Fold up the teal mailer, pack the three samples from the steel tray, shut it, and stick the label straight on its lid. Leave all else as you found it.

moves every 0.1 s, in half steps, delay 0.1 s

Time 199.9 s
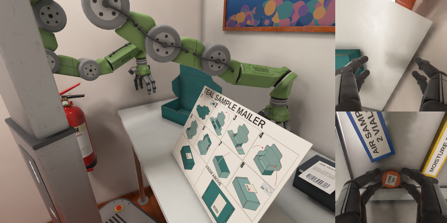C525 R604615424500600500461500592046t518469647i518531646m482531646r482469646e533526407 L462585520501600501431500573103t518560647i518441647m482440647r482560647e404540470

Ri500489500m500489500r500511500
Rt500506500m500490500r500510500
Rt500506500i500495500m500495500r500505500
Rt500502500
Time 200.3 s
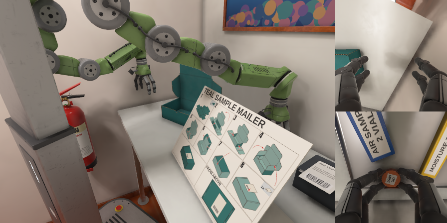C525 R604615424500600500461500592030t518476647i518522646m482522647r482478647e533526407 L462585520501600501431500573103t518560647i518441647m482440647r482560647e404540470

Rt500506498i500493498m500493498r500508498
Rt500510496i500485495m500485495r500515495
Rt500513495i500480493m500480493r500519493
Ri500482493
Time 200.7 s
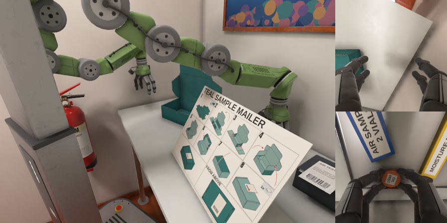C525 R604615424500600500461500592026t518479646i518520646m482520646r482481646e533526407 L462585520501600501431500573103t518560647i518441647m482440647r482560647e404540470

Rm500484494r500516494
Rm500485494
Ri500484494
hold
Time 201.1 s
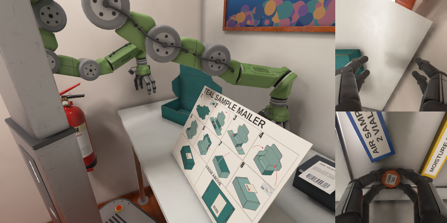C525 R604615424500600500461500592024t519479646i518520646m482519646r482481646e533526407 L462585520501600501431500573103t518560647i518441647m482440647r482560647e404540470

hold
hold
R494496499
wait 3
R494482499
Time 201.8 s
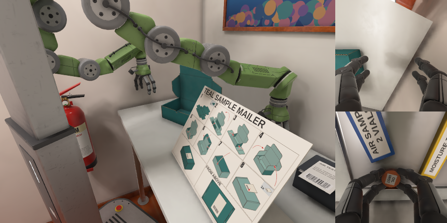C525 R604615424500600500461500592024t519479646i518520646m482519646r482481646e533526407 L462585520501600501431500573103t518560647i518441647m482440647r482560647e404540470

R494468499
R493448500
R487428502
R482410506
